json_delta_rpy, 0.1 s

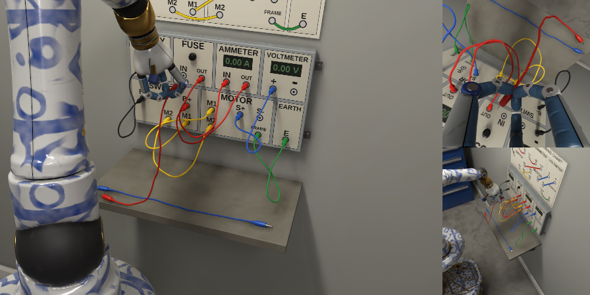R 555 71 1094, 37 -15 -92, 9 99 -13, 2, tips 0 -14 133, 1 2 133, -10 6 132. Base. Camera -290 -312 1456, 85 25 -47, 30 -95 5

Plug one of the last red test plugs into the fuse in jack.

{"arm": {"position": {"x": 13.6, "y": 7.3, "z": -6.8}, "rotation": {"roll": -1.3, "pitch": -0.6, "yaw": 2.0}, "grip": 0.00, "thumb": {"thumb_x": 0.0, "thumb_y": 1.7, "thumb_z": -1.5}, "index": {"index_x": -1.0, "index_y": 0.1, "index_z": -0.8}, "middle": {"middle_x": 1.4, "middle_y": -0.7, "middle_z": -2.0}}}
